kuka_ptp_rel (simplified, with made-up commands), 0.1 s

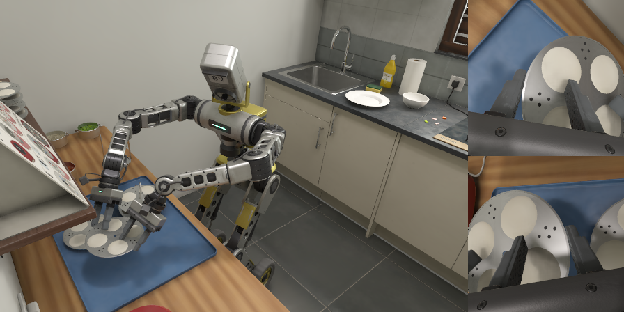R joints 93 15 -94 61 -103 50 52, 682 -30 134, 59 29 -75, 10 -95 -29, 48. L joints 102 25 -110 75 75 -47 -106, 667 108 135, 65 -15 -75, 12 -95 29, 48. Torso joints 295. Base. Camera 1098 818 931, -68 -51 -52, -61 79 3

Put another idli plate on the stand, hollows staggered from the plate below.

R: PTP_REL {A1 1.32, A2 4.22, A3 0.36, A4 5.97, A5 0.59, A6 1.26, A7 0.36}
R: GRIP(45.8)
L: PTP_REL {A1 2.38, A2 -0.09, A3 -0.30, A4 5.07, A5 -1.89, A6 -2.96, A7 6.36}
L: GRIP(46.0)
SET_torso({t1 -1.5})
